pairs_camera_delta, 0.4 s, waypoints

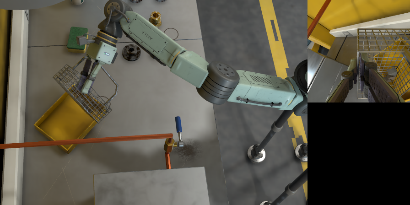R -206 -45 1400, -42 90 9, -47 -30 83, 3. Camera 1475, 5 -45 -89

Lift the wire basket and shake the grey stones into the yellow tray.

position x=-25 y=+12 z=-2 rotation rx=-3.9 ry=-4.5 rz=+0.0 grip=-3
